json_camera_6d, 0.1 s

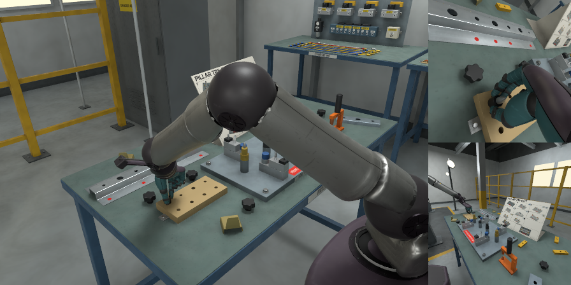R -136 159 969, 4 90 44, 1 -44 90, 13, tips 14 32 124, 24 60 125, 6 60 125, -10 40 63, -21 39 57. Base. Camera 591, -4 -89 -45
{"arm": {"position": [-0.136, 0.159, 0.969], "rotation": [-0.999, 0.032, 0.022, 0.005, -0.445, 0.896], "gripper": 0.013, "thumb": [0.014, 0.032, 0.124], "index": [0.024, 0.060, 0.125], "middle": [0.006, 0.060, 0.125], "ring": [-0.010, 0.040, 0.063], "little": [-0.021, 0.039, 0.057]}, "base": [0.000, 0.000, 0.000]}

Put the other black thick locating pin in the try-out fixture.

{"arm": {"position": [-0.135, 0.158, 0.969], "rotation": [-0.999, 0.032, 0.022, 0.006, -0.445, 0.896], "gripper": 0.000, "thumb": [0.016, 0.043, 0.121], "index": [0.022, 0.053, 0.123], "middle": [0.006, 0.055, 0.123], "ring": [-0.010, 0.040, 0.061], "little": [-0.020, 0.040, 0.054]}, "base": [0.000, 0.000, 0.000]}
